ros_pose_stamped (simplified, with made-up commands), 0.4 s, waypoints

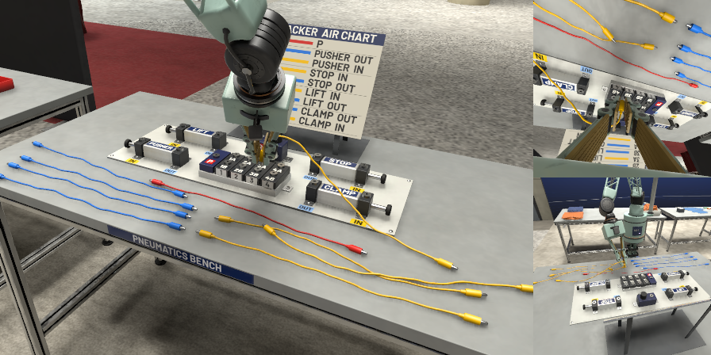R 923 -369 134, 52 20 -83, -22 97 10, 12. Camera 128 -725 567, 80 34 -49, 41 -91 3
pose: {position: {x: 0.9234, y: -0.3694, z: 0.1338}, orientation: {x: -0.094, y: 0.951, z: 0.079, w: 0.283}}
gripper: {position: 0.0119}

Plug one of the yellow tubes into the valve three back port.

pose: {position: {x: 0.9809, y: -0.3514, z: 0.1074}, orientation: {x: -0.161, y: 0.913, z: 0.064, w: 0.370}}
gripper: {position: 0.0000}
